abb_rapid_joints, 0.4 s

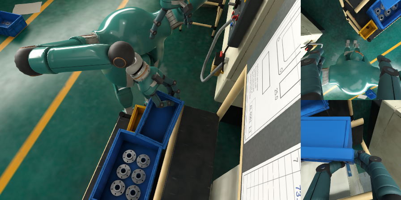R joints 137 73 -88 102 -62 58 119, 510 -68 408, 43 51 -74, -58 79 21, 3, tips 0 -11 144, 12 6 146, -12 13 146. L joints 159 49 -83 79 -36 113 -15, 302 40 514, 0 0 -100, 0 -100 0, 126, tips 0 75 145, 12 -74 147, -12 -74 147. Torso joints 457. Camera 785 -300 956, -47 25 -84, 47 88 0
T_ROB_R: MoveAbsJ [137.0,72.6,-88.2,101.7,-61.8,58.3,118.6], vmax, fine, tool0;
T_ROB_R: g_MoveTo 3.4;
T_ROB_R: Set_thumb [0.0,-11.3,144.5];
T_ROB_R: Set_index [11.5,5.6,146.0];
T_ROB_R: Set_middle [-11.5,12.9,146.3];
T_ROB_L: MoveAbsJ [158.8,49.5,-82.9,79.2,-36.2,112.6,-14.9], vmax, fine, tool0;
T_ROB_L: g_MoveTo 126.1;
T_ROB_L: Set_thumb [0.0,75.2,145.4];
T_ROB_L: Set_index [11.5,-74.1,146.5];
T_ROB_L: Set_middle [-11.5,-74.1,146.5];
Set_torso [457.3];

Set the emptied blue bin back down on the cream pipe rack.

T_ROB_R: MoveAbsJ [133.7,68.3,-94.4,103.2,-82.4,43.2,116.6], vmax, fine, tool0;
T_ROB_R: g_MoveTo 0.0;
T_ROB_R: Set_thumb [0.0,13.7,130.3];
T_ROB_R: Set_index [11.5,-10.1,138.1];
T_ROB_R: Set_middle [-11.5,-11.5,134.4];
T_ROB_L: MoveAbsJ [158.6,49.5,-83.0,79.3,-36.2,112.4,-14.9], vmax, fine, tool0;
Set_torso [458.1];
